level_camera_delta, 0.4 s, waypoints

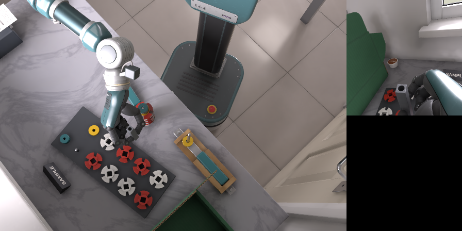R -101 830 159, 54 67 -51, -69 0 -72, 3, tips 18 33 106, 19 58 109, 6 45 63, -10 42 57, -22 42 51. Camera 981, -1 97 25, 100 1 0

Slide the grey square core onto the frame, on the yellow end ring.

R581481519504507503497t500507497i501490494m500500500r499501499l500500500
